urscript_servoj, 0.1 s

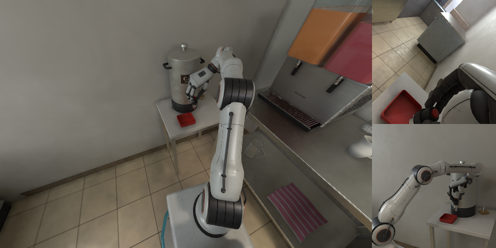R joints 24 39 60 -3 123 -170, 660 -117 191, 14 12 -98, -18 98 10, 21, tips 21 46 176, 34 87 178, 9 88 178, -14 61 79, -31 59 73. Torso joints 407. Base. Camera 18 133 692, 64 -19 -74, -28 -96 0
servoj([0.4250, 0.6885, 1.0394, -0.0592, 2.1517, -2.9681])
rq_move(217)
set_thumb([0.021, 0.046, 0.176])
set_index([0.034, 0.087, 0.178])
set_middle([0.009, 0.088, 0.178])
set_ring([-0.014, 0.061, 0.079])
set_little([-0.031, 0.059, 0.073])
set_torso([0.407])
set_base([0.000, 0.000, 0.0000])

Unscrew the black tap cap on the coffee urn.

servoj([0.4294, 0.6779, 1.0558, -0.0411, 2.1339, -2.9497])
rq_move(215)
set_thumb([0.021, 0.045, 0.176])
set_index([0.034, 0.088, 0.178])
set_middle([0.009, 0.089, 0.178])
set_little([-0.030, 0.059, 0.073])
set_base([0.000, 0.000, -0.0002])
